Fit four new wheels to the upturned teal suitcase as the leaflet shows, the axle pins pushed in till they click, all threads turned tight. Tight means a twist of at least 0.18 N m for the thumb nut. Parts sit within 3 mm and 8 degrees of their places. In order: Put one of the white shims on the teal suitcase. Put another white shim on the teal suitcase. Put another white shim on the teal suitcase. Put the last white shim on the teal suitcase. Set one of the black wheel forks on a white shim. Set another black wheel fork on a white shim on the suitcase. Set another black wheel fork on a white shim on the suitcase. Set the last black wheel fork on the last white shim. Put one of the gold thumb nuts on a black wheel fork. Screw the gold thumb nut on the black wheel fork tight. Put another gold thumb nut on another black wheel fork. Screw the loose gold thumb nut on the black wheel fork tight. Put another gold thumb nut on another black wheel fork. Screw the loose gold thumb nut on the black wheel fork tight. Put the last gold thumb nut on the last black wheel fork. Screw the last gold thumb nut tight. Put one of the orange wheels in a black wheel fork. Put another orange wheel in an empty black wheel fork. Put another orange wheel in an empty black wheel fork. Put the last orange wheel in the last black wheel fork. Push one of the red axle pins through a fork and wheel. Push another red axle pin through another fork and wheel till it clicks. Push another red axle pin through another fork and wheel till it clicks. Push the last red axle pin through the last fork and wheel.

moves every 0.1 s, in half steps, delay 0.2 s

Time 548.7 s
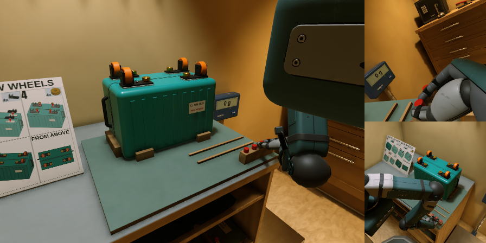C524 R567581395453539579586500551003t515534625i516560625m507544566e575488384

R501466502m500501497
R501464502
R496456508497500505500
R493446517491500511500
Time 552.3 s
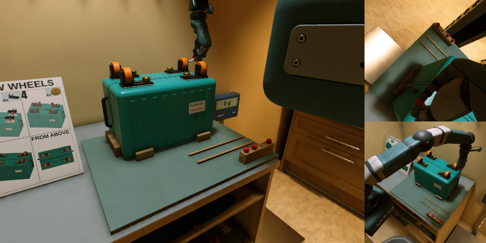C524 R513523466471586543544552427003t516534625i516560625m507545563e538440381

R496502499
hold
hold
R500498500500502500500
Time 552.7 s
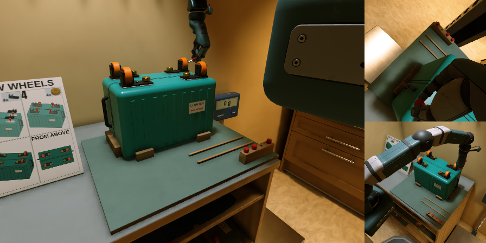C524 R513524466471586543544552427003t516534625i516560625m507545563e538441381

hold
hold
R501504502
R501508502
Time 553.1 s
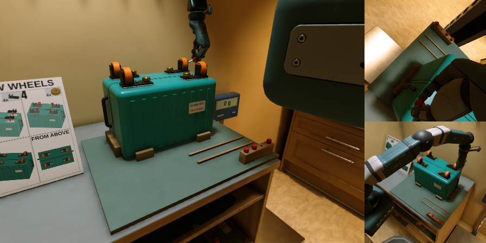C524 R513523466471586543544552426003t516534624i516560625m507545563e538441381

R499508504
R499508504
hold
hold
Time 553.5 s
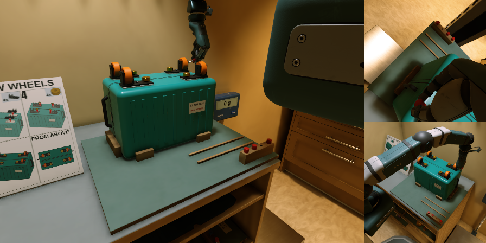C524 R512525467471586543544552426003t516534624i516560625m507545563e538443382

hold
R498504501
R494508502
R492508501
R491508499
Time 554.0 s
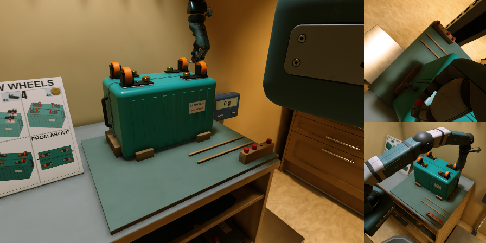C524 R512526467471586543544552426003t516534625i516560625m507545563e538444382

hold
R497502499
hold
hold
